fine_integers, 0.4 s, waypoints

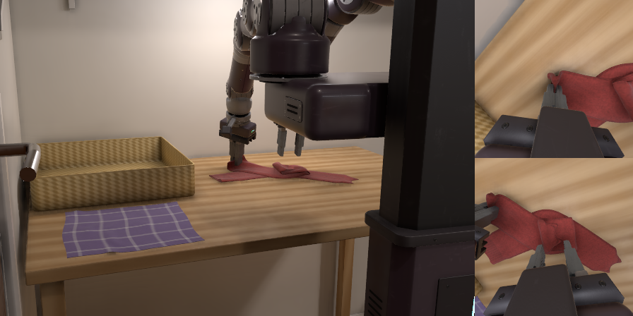R 568 -5 69, 13 4 -99, -2 -100 -5, 40. L 666 121 28, 28 -4 -96, -69 -70 -17, 4. Base. Camera -761 492 379, 94 -25 -23, -25 -97 1
56777,-473,6928,-30895,356,-2001,3961,66642,12144,2787,-27993,11810,-4191,407,0,0,0

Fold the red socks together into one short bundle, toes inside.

51044,-7958,6614,-30223,8074,-725,4861,66727,12179,2795,-27966,11809,-4201,0,0,-3,-12
